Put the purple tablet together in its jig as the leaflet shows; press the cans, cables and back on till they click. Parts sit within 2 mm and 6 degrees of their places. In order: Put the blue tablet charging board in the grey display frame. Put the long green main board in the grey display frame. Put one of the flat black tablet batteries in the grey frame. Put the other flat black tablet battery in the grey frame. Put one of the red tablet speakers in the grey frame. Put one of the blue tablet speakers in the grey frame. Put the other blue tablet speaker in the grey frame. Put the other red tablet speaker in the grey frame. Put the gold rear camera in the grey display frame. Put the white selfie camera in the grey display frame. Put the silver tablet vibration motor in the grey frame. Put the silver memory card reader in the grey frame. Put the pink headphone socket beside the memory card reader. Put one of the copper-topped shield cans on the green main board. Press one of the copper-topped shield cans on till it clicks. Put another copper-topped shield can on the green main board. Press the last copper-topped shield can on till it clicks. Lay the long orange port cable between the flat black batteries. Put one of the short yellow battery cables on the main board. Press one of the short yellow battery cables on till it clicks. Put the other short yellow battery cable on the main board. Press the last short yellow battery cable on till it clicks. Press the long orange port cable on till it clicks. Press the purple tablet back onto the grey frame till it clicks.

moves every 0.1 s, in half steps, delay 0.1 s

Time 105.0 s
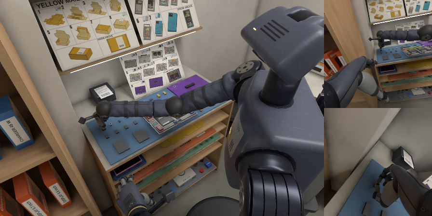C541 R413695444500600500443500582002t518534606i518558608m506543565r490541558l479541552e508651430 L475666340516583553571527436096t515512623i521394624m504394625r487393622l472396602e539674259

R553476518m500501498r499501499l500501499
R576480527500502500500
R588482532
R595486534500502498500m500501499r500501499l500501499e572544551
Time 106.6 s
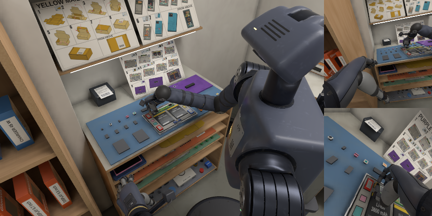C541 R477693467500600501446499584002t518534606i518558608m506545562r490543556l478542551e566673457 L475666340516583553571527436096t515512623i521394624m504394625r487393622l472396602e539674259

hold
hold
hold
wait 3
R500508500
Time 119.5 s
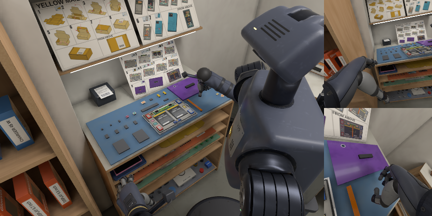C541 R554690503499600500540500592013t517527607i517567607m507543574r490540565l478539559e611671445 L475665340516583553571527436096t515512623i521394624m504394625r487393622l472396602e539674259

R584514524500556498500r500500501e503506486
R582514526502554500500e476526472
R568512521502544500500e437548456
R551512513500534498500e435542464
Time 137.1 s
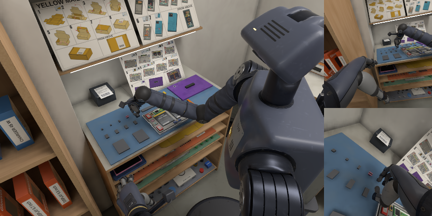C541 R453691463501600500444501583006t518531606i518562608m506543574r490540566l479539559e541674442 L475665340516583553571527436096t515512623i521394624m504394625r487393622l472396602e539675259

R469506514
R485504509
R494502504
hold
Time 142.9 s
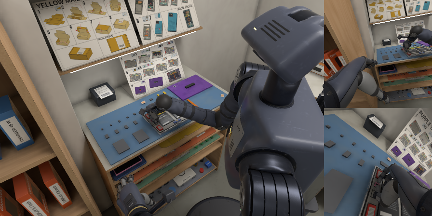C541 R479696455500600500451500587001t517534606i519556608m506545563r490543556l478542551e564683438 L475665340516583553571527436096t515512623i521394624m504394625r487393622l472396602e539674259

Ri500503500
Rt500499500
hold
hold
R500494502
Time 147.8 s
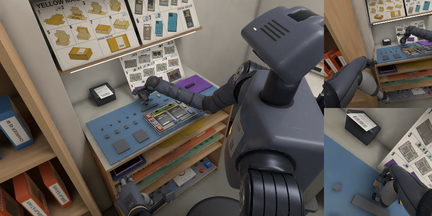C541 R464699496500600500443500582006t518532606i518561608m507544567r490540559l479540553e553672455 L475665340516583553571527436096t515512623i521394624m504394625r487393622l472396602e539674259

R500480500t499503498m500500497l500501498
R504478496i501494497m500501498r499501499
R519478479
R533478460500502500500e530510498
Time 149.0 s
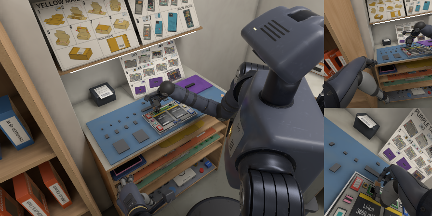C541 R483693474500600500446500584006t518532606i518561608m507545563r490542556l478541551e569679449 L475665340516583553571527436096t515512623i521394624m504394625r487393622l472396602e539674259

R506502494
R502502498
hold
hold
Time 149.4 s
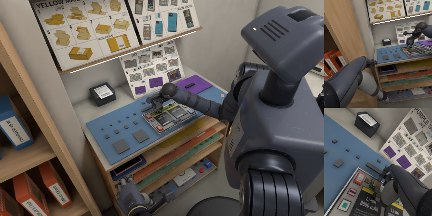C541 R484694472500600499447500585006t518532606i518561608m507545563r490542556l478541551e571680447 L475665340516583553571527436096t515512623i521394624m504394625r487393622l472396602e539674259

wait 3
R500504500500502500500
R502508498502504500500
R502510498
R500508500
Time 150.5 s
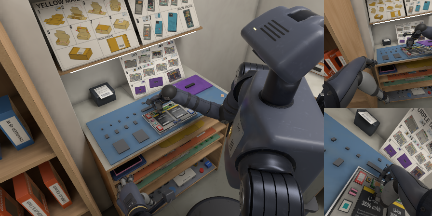C541 R484696472500600500448500586006t518532606i518561608m507545563r490542556l478541551e571680446 L475665340516583553571527436096t515512623i521394624m504394625r487393622l472396602e539674259

Rt500497500i500502500
Ri500503500
Rt500499500m500499504r500498502l500499502
Rm500500506r500498506l500498505
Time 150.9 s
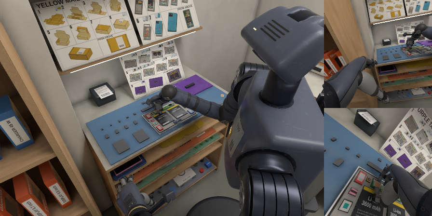C541 R484696471500600500448500586010t517529606i518564608m507545563r490542556l478541551e571680446 L475665340516583553571527436096t515512623i521394624m504394625r487393622l472396602e539674259

Rm500500506r500500505l500499504
Rm500500506r500500503
Rm500499505r500500502l500500502
Rr500500502
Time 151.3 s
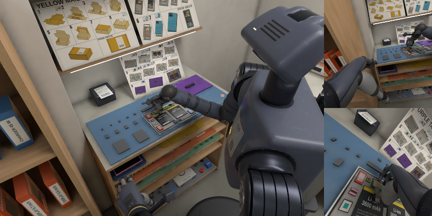C541 R484696471500600500448500586010t518529606i518564608m507544571r490541561l478540555e571680446 L475665340516583553571527436096t515512623i521394624m504394625r487393622l472396602e539674259

Rm500500502r500500502
R500496500r500500502l501500502
R500492500r500500502
R502492502r500500502
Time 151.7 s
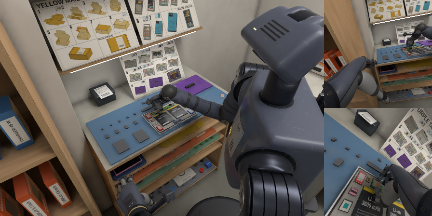C541 R484695471500600500448500586010t518529606i518564608m507544574r490541564l478540558e571680446 L475665340516583553571527436096t515512623i521394624m504394625r487393622l472396602e539674259

R504494502l500500501
Rr500499501l500500501
hold
Rt500504500i500495500
Rt500505500
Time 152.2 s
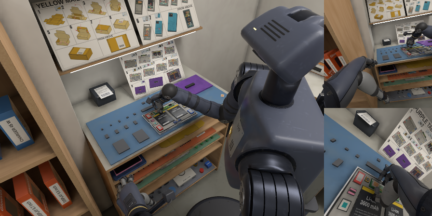C541 R485694472500600500448500586010t518529606i518564608m507544574r490540566l478540559e571680447 L475665340516583553571527436096t515512623i521394624m504394625r487393622l472396602e539674259

Ri500495500
Ri501495500
Rt500501500i501495500
Rt500501500i501495500
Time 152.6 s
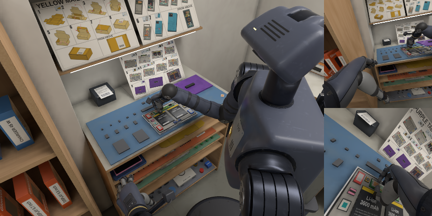C541 R485694472500600500448500586002t518534606i518559608m507544574r490540566l478540559e571680447 L475665340516583553571527436096t515512623i521394624m504394625r487393622l472396602e539674259

Rt500502500i500495500
Rt500503500i500496499
Rt500504500
hold
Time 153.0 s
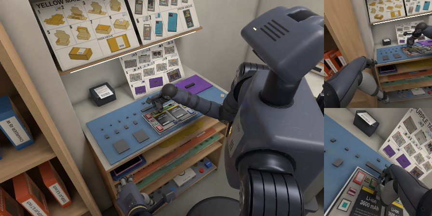C541 R485694472500600500448500586000t518537607i519552608m507544574r490540566l478540559e571680447 L475665340516583553571527436096t515512623i521394624m504394625r487393622l472396602e539674259

R500502500t500504500i500499500
R500504500t500504500
R500508500t500500499
R500510500t501502498i501497498m500500499r500500499l500500499
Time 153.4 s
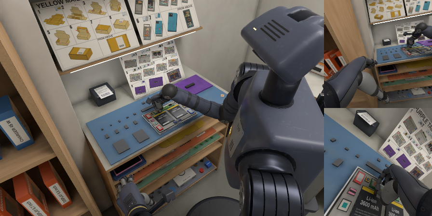C541 R485695472500600500448500586000t517540607i519552608m507544574r490540566l478540559e571680447 L475665340516583553571527436096t515512623i521394624m504394625r487393622l472396602e539674259

R500514500i501496498m500500497r500500497l501500498
R502518500t501505498i501495498
R502522498498500498500t501506497i501494497m500500497r500500497l501500498
R502526498m500500497r500500497l500500498
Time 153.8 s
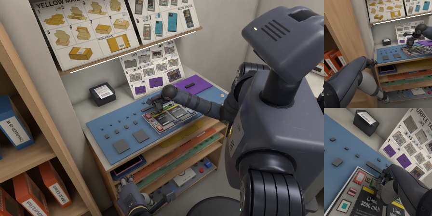C541 R485696472499600501448499586000t518540605i520551607m507544571r490540563l479540557e572680446 L475665340516583553571528436096t515512623i521394624m504394625r487393622l472396602e539674259

R502528498m500500497l500500498
Rm500500497r500500497l500500498
hold
Rm500500497r500501497l500501498
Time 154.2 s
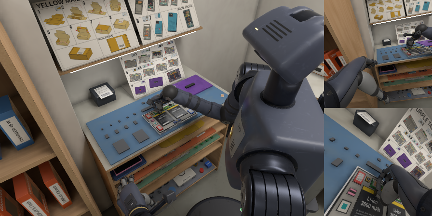C541 R485696472498600501449498586000t518540604i520551605m507544567r490540560l479540555e572680446 L476665340516583554571528436096t515512623i521394624m504394625r487393622l472396602e539674259

hold
Rm500500497r500501498l500501498
hold
Rm500501498r500501498l500501498
R500520498
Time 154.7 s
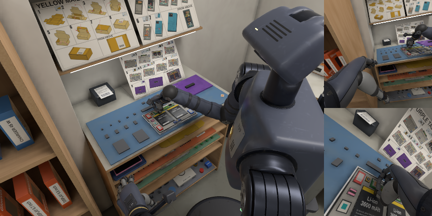C541 R485696472498600501449498586000t518540604i520551605m507544564r490541557l478541552e572680446 L476665340516583554571528436096t515512623i521394624m504394625r487393622l472396602e539674259

R502512498
R502502498r499502499
R500494498
R500486498
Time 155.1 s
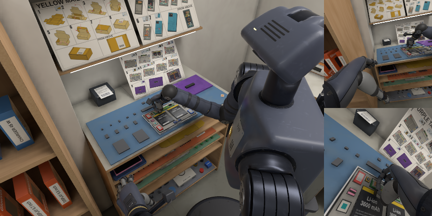C541 R485696472500600500448500586000t518540605i520551606m507545563r490542556l478542551e572680446 L475666340516583553571527436096t515512623i521394624m504394625r487393622l472396602e539674259

R502480498
R500486500
R500496500
R500500500
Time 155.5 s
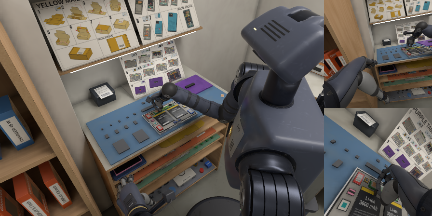C541 R485693472500600500448500586000t518540606i520550607m507545563r490543555l478542551e570680447 L475665340516583553571527436096t515512623i521394624m504394625r487393622l472396602e539674259

hold
Rt500504499i500496499m500501499r500501499l500501499
Rt500501500i500499500m500500501r500500501l500500501e495508482
Rt500501499m500499503r500499503l501499502e487516461
Rm500499504r500498504l501498503e482518449
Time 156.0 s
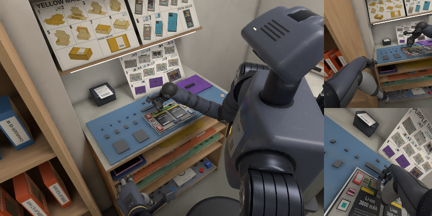C541 R485693472500600500448500586000t517540606i520551608m507545563r490543556l478542551e569681443 L475665340516583553571527436096t515512623i521394624m504394625r487393622l472396602e539674259

Rm500499503l501499503e483516455
Rm500500502r500499502
hold
Rm500500501r500500501
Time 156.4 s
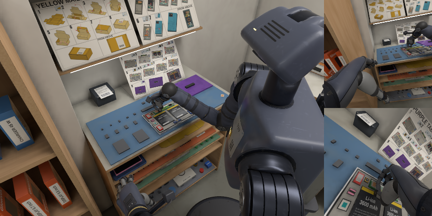C541 R485693472500600500448500586000t517539606i520551607m507544567r490541560l478541554e567683437 L475666340516583553571527436096t515512623i521394624m504394625r487393622l472396602e539675259

hold
hold
R527496510500496500500t500501499i500500499m500500501r500500501l501499501
R556490520500490500500t500495501i499507500m500500503r500500502l500500502
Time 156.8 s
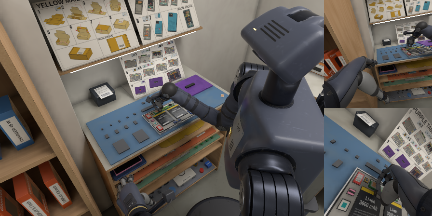C541 R485693472500600500448500585000t517539606i520551607m507544568r490541560l479541555e567683437 L475665340516583553571527436096t515512623i521394624m504394625r487393622l472396602e539675259

R578486529500486500500t500490501i499514501m500500505r500498504l500500503
R591484536500484500500t500488501i498515501m499500505l500500503
R597484537500484500500i498510500m499500504r500499503
R597486535500484500500r500500502
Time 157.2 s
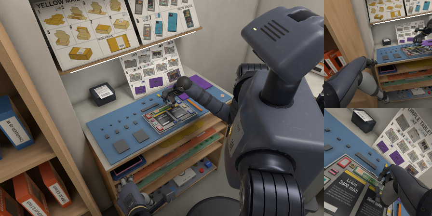C541 R506689480500600500438500578012t517528607i518566608m506544573r490540564l479540558e588681441 L475665340516583553571527436096t515512623i521394624m504394625r487393622l472396602e539675259

R597490535500484500500t500499500i499500500m500500501l500499501
R597492537500484500500
R597494537500484500500t500501500i500499500
R597496537500484498500
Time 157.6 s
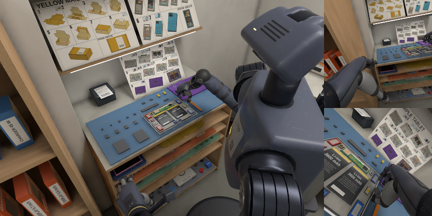C541 R527687488500600500429500570013t517527607i517567608m506544574r490540566l478539559e608675439 L475665340516583553571527436096t515512623i521394624m504394625r487393622l472396602e539675259

R599502535500484498500
R599506535500484500500
R597508537500484500500
R597510537500484500500
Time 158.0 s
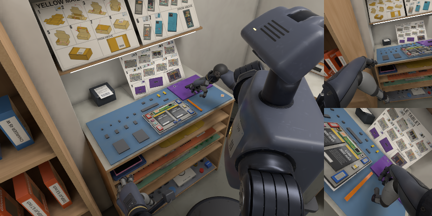C541 R549688497500600500420500560012t517528607i517567608m506544574r490540566l478539559e624668434 L475665340516583553571527436096t515512623i521394624m504394625r487393622l472396602e539675259

R597514537500484500500e543470477
R597516537500484500500e535472482
R597516535500482500500e529472490
R595518536500484500500
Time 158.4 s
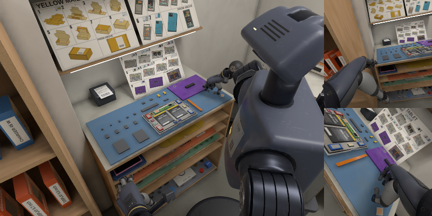C541 R567691504500600500414500551012t517528607i517567608m506544574r490540566l478539559e631663430 L475665340516583553571527436096t515512623i521394624m504394625r487393622l472396602e539674259

R576516529500488500500
R554512520500490498500
R533506512500494498500
R519504507
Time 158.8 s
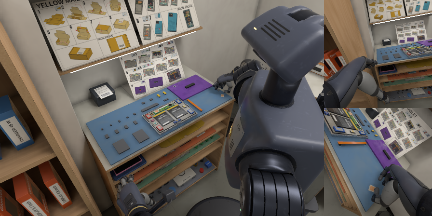C541 R582694510500600500410500543012t517528607i517567608m506544574r490540566l478539559e635658430 L475665340516583553571527436096t515512623i521394624m504394625r487393622l472396602e539674259

R506502502500498500500
hold
R500500500
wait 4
R498518494500488500500
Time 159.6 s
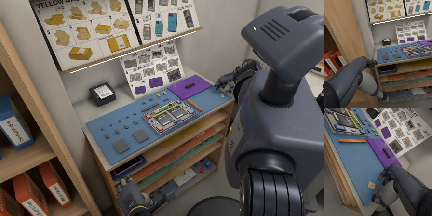C541 R584694510500600500409500542012t517528607i517567608m506544574r490540566l478539559e635657431 L475665340516583553571527436096t515512623i521394624m504394625r487393622l472396602e539674259

R495534488500476500500
R495530492500482500500
R498520498
R500510500
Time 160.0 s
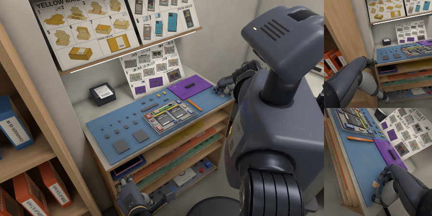C541 R583699509500600500405500532012t517528607i517567608m506544574r490540566l478539559e635658431 L475665340516583553571527436096t515512623i521394624m504394625r487393622l472396602e539674259

R502506498
hold
hold
R500500500t500503500i500496500
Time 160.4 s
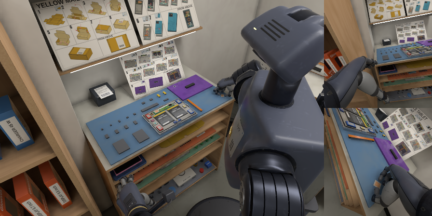C541 R583701509500600500405500531012t517528607i517567608m506544574r490540566l478539559e634659431 L475665340516583553571527436096t515512623i521394624m504394625r487393622l472396602e539674259

Rt500504500i500495500
Ri501495500
Rt500503500i501495500
Ri501495500
Rt500499500i500499500
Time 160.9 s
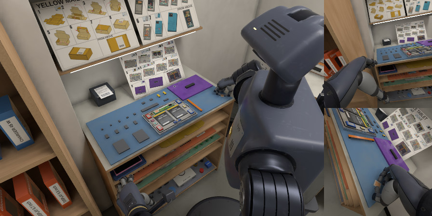C541 R583701509500600500405500531006t517532607i518562608m506544574r490540566l478539559e634659431 L475665340516583553571527436096t515512623i521394624m504394625r487393622l472396602e539674259

Rt500500498i500498498m500500499r500501499
Rt500503497i500496497m500500497r500500497l501500497
hold
Rt501505498i501495498m500500497r500500497
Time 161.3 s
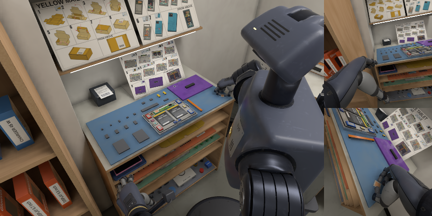C541 R583701509500600500405500531006t517531606i518561607m506544572r490540564l479539558e634659431 L475665340516583553571527436096t515512623i521394624m504394625r487393622l472396602e539674259

Rm500500497r500500497l501501498
Rt500504498m500500497l501501498
Rm500500497r500500497l500501498
hold
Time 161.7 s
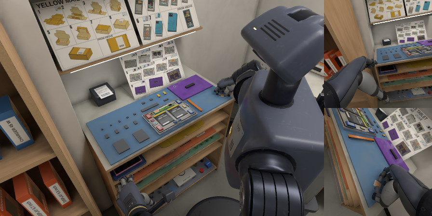C541 R583701509500600500405500532006t518531606i518561608m506544569r490540561l479540555e634659431 L475665340516583553571527436096t515512623i521394624m504394625r487393622l472396602e539674259

R500492500m500500497r500501497l500500498
R500484500
R500474500m500500497l500501498
R496468498
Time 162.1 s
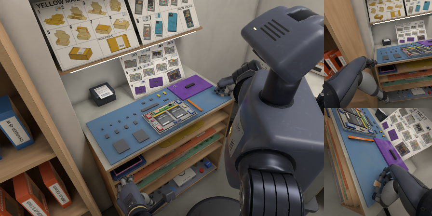C541 R583699509500600500405500531006t518531607i518561608m506544566r490541558l479540553e635658431 L475665340516583553571527436096t515512623i521394624m504394625r487393622l472396602e539674259

R473468492500506500500m500501498r499501499
R447472486500512500500
R420478479500518500500
R406480474500524500500r500501499l500501499
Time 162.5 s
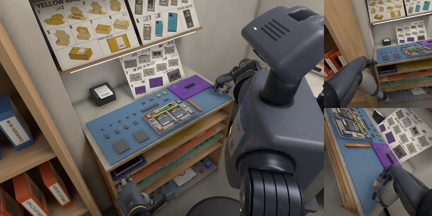C541 R578692507500600500407500536006t518531607i518561608m506545563r490541557l478541552e635657432 L475665340516583553571527436096t515512623i521394624m504394625r487393622l472396602e539674259

R400482471500526500500
R400486471500524500500e459534517
R400490471500524500500
R400494471500526502500
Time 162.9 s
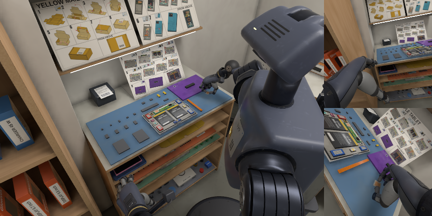C541 R556689501501600500415501552006t518531607i518561608m506545563r490542556l478542551e629663434 L475665340516583553571527436096t515512623i521394624m504394625r487393622l472396602e539674259

R400498473500526502500
R400502473500524500500
R400508471500524500500
R402512471500526500500
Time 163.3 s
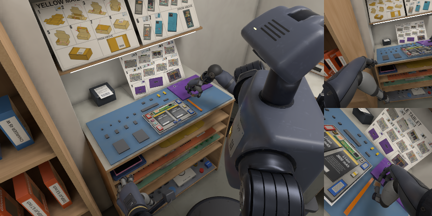C541 R531689493500600500428500569006t518531607i518561608m506545563r490542556l478542551e610673441 L475665340516583553571527436096t515512623i521394624m504394625r487393622l472396602e539674259

R402516473500526500500
R404518473500524500500
R420516477500518500500
R443512484502514500500
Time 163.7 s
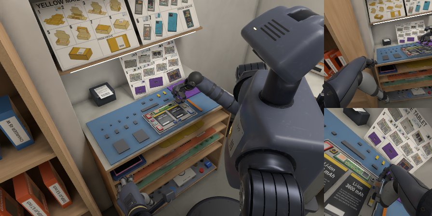C541 R513692488500600500440500580006t518531607i518561608m506545563r490542556l478542551e595679443 L475665340516583553571527436096t515512623i521394624m504394625r487393622l472396602e539674259

R467508490500508500500
R484504495500504502500
hold
R498500498
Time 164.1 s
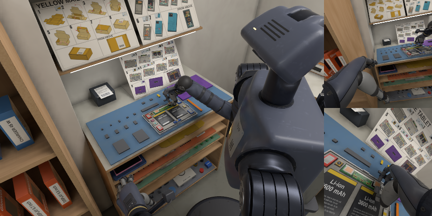C541 R504694485500600500446500584006t518531607i518561608m506545563r490542556l478542551e586681442 L475665340516583553571527436096t515512623i521394624m504394625r487393622l472396602e539674259

hold
hold
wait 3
R502504500
R502508500
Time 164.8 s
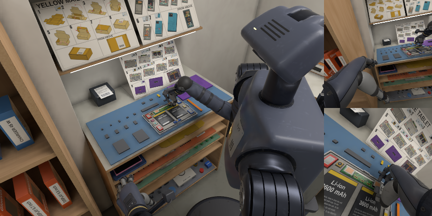C541 R503694485500600500447500584006t518531607i518561608m506545563r490542556l478542551e586681442 L475665340516583553571527436096t515512623i521394624m504394625r487393622l472396602e539674259

R502510500
R500508498
R500506498
R500504500t500503498i501496498r500501500
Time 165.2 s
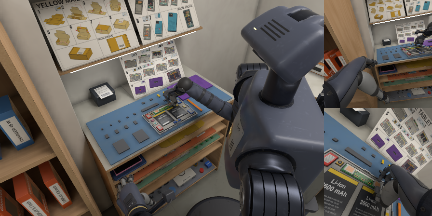C541 R504695485500600500446500584006t518531607i518561608m506545563r490542556l478542551e587681441 L475665340516583553571527436096t515512623i521394624m504394625r487393622l472396602e539674259

Rt500501499i500498499
Rt500499500i500501500r500499500
Rt500497500i500502500r500499500
Ri500503500
